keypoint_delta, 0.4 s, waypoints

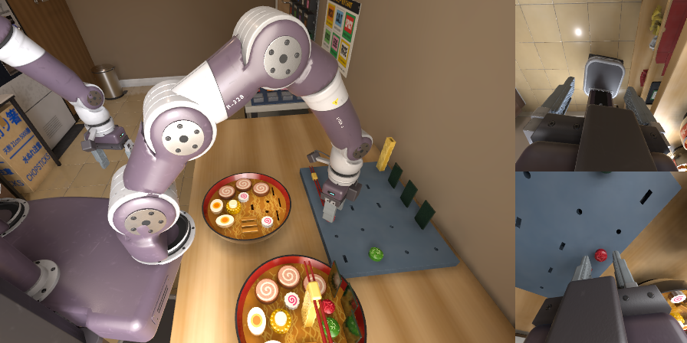R 185 532 432, 0 100 0, -63 0 -77, 42. L -441 490 598, 0 100 0, 99 0 -10, 94. Base. Camera 594, -2 67 75, 100 3 0

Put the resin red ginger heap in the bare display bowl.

R500526501501501499501501499 L499500500 B500500500
